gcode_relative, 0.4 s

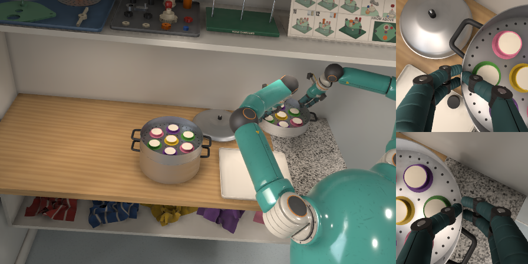R 602 -327 146, 42 -1 -91, 0 -100 1, 0, tips 0 -7 145, 12 6 146, -12 6 146. L 603 -95 144, 43 -1 -90, -2 -100 0, 0, tips 0 7 145, 12 -6 146, -12 -7 147. Base. Camera -405 895 1097, 65 -45 -61, -50 -86 10

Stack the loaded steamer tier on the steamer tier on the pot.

T1 G91 G1 X12.8 Y51.1 Z50.7 A0.0 B0.0 C-0.5 S0.3
T2 G91 G1 X14.5 Y50.6 Z50.7
T2 M100 (middle) 0.0 1.1 0.0
